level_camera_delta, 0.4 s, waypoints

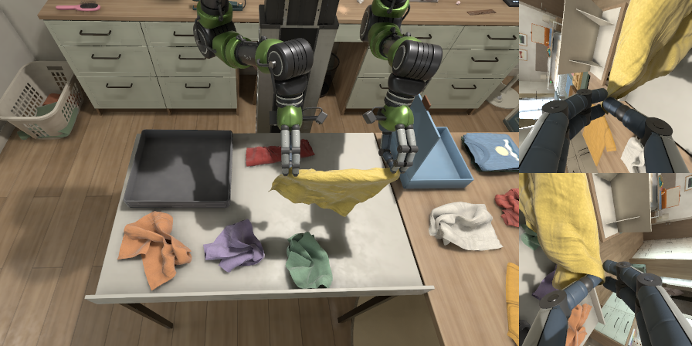R 89 557 384, 3 53 -85, -9 -84 -53, 0, tips 0 -11 147, 12 5 148, -12 3 147. L 337 557 393, 3 53 -85, -19 83 52, 0, tips 0 6 143, 12 -6 144, -12 -6 145. Base. Camera 868, 3 83 55, 100 -3 0

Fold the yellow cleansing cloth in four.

R501500500499501499501t500519491i500484492m500487494 L501499500t500492497i500505498m500506497 B499500500
